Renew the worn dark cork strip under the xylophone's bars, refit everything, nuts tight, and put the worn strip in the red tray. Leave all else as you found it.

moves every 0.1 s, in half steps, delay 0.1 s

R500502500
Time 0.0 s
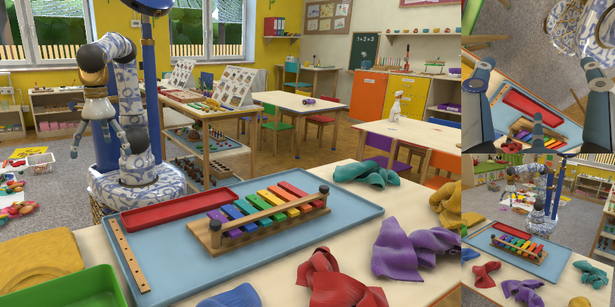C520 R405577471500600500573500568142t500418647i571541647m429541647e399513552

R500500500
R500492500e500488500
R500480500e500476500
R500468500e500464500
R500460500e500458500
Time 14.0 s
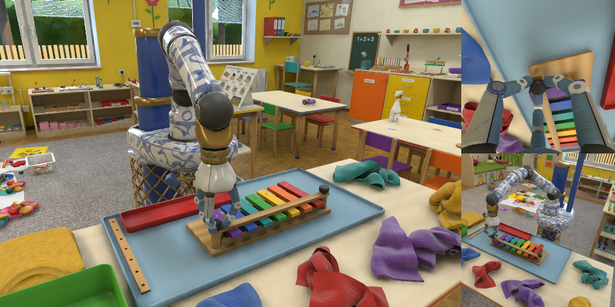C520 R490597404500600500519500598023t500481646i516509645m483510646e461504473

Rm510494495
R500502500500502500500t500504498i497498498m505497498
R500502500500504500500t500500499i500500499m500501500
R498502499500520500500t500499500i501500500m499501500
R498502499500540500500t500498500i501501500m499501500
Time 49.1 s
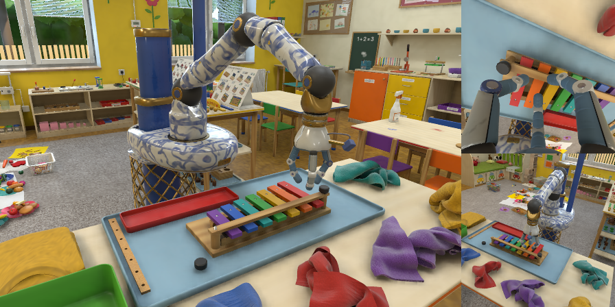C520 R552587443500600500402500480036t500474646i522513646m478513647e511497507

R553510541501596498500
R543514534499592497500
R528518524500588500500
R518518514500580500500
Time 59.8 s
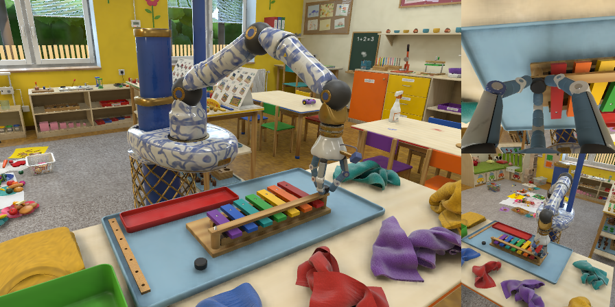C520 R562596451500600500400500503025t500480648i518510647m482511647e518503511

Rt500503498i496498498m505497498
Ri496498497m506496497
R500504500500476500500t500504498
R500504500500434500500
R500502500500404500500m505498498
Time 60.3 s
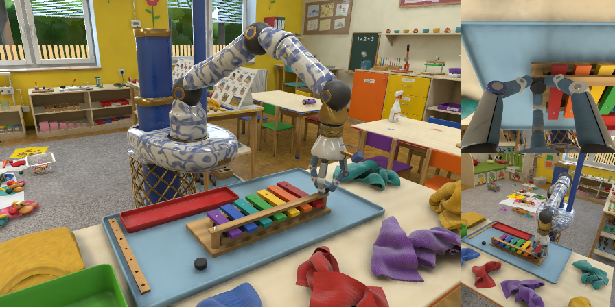C520 R562596451500600500402500481024t500480646i517510646m482510646e517502509

R500502500500394500500m506498498
R499502502500392500500t500504498i496497498
R499502502500392500500t500505498m507497497
R500502500500392500500i495496498m508496497
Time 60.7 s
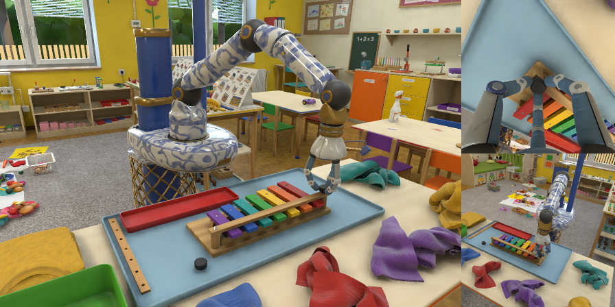C520 R562596451500600500444500417024t500481646i518510646m483510646e513500506

R500502500500392500500m507496497
R498502499500392500500
R498502499500392500500
R498502499500392500500
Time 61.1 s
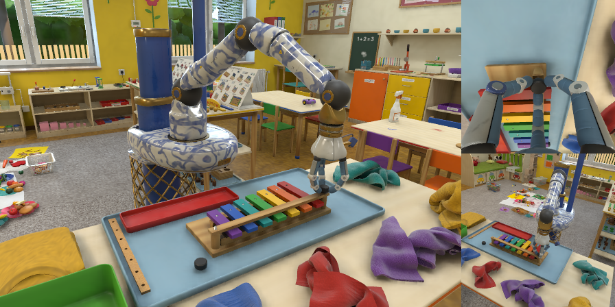C520 R562596451500600500521500402024t500481646i518510646m483510646e509499502

R499502502502392501500
R500502500502392501500
R498502499500394500500
R498502499500392500500
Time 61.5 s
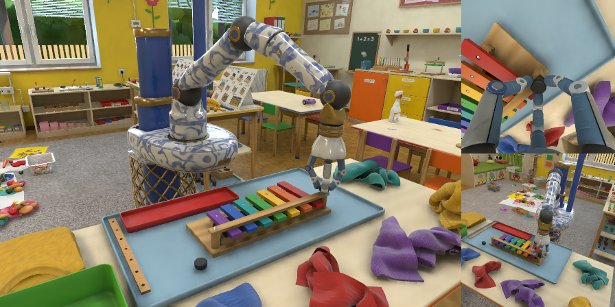C520 R562596451500600500585500447024t500481646i518510646m483510646e506499497

R498502499500392500500
R500502500500392500500
R498502499500394500500
R498502499500394500500
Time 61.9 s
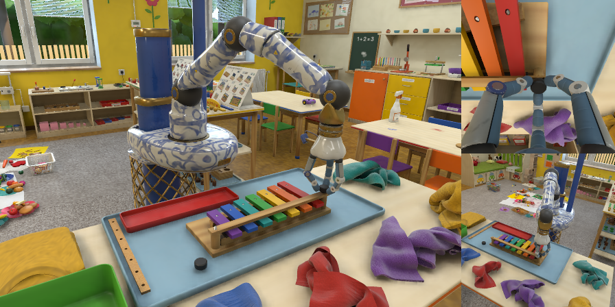C520 R562596451500600500597500523024t500481646i517510646m483510646e502500493

R500502500500392500500
R500502500500392500500
R500502500500392500500
R500504500500392500500
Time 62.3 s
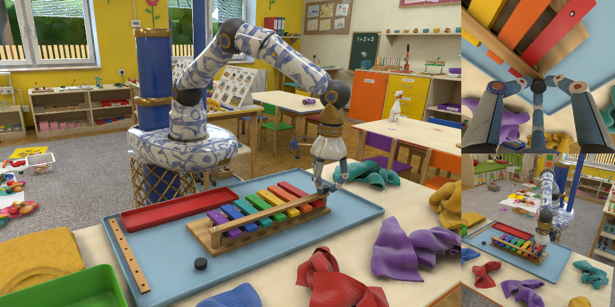C520 R562596451500600500551500586024t500481646i517510646m482510646e498501489

R500502500500392500500
R500502500500392500500
R500504500500392500500
R500502500500394500500
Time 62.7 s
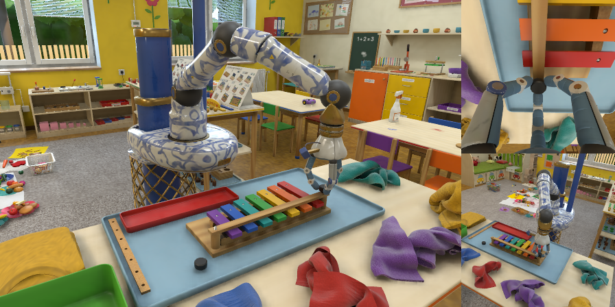C520 R562596451500600500474500597024t500481646i517510646m482510646e495504484

R500502500500392500500
R499504502500416500500
R498502499500460500500m508498497
hold
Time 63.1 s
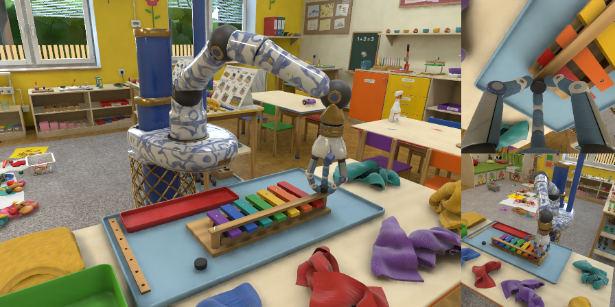C520 R562596451500600500426500567024t500481646i517510646m482510646e493506482

R500504500500498500500
hold
hold
R500502500500504500500t500502499i497498499m504499499
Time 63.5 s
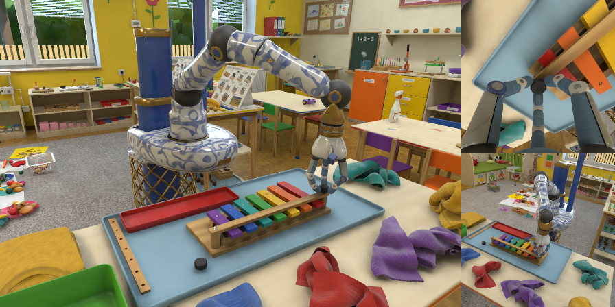C520 R562596451500600500425500566024t500481646i517510646m483510646e493506482

R498502499500508500500t500499500i499500500m500499500
R498502499500526500500i501501500m499500500
R500504500500548500500t500499500i501501500m499501500
R500504500498576499500t500498500i502502500m498501500
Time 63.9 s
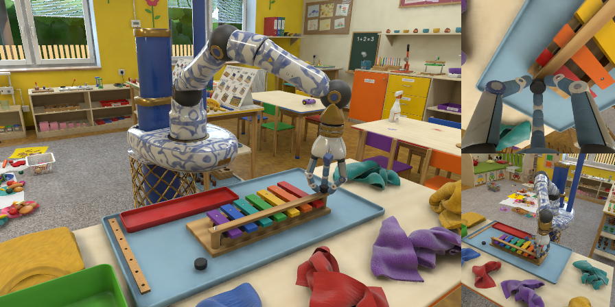C520 R562596451500600500440500580027t500479646i518510646m481511647e494505483

R500502500498598499500t500497500i503502500m498501500
R499500502500608500500i502501500
R500500500500610500500m499501500
R500502500500612500500t500499500
